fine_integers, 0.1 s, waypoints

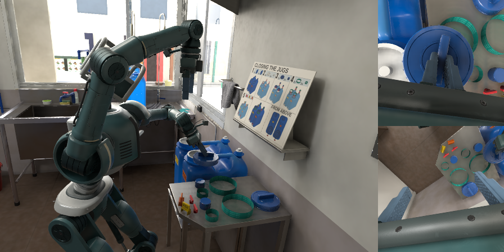R 352 -23 1316, 0 0 -100, 0 100 0, 110. L 418 260 961, 58 5 -81, 9 -100 0, 13. Base. Camera 467 -880 1482, -12 94 -32, 99 14 6
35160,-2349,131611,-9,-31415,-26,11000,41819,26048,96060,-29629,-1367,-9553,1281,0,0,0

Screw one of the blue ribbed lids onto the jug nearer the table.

35180,-2374,131604,-10,-31420,-19,11000,41145,26476,96568,-29721,-907,-9579,22,41,-13,-2
